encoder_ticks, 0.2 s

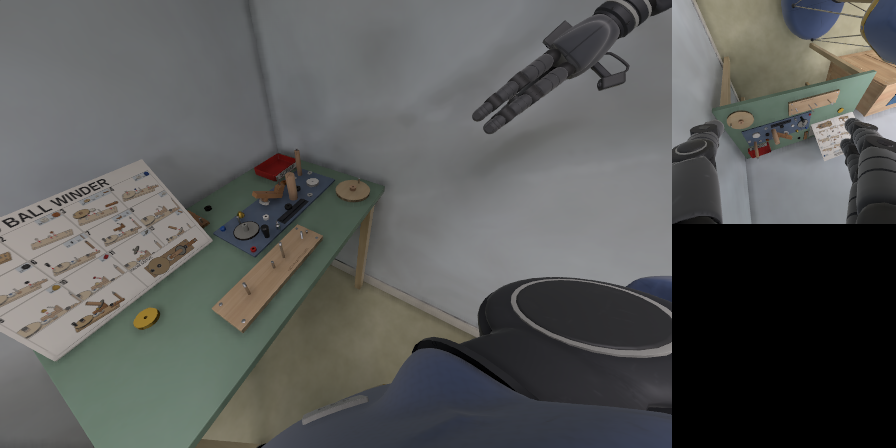R joints 56 121 -25 124 -70 55 15, 399 -536 406, 31 49 -81, -42 84 35, 152, tips 0 -92 177, 15 90 178, -15 90 178. Torso joints 587. Base. Camera 123 -45 576, 64 -32 -70, -45 -89 -1
2683,3423,1759,3464,1252,2671,2220,152,0,-92,177,15,90,178,-15,90,178,587,0,0,2048

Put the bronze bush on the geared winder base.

2735,3386,1713,3458,1247,2661,2178,152,0,-92,177,15,90,178,-15,90,178,589,0,0,2048
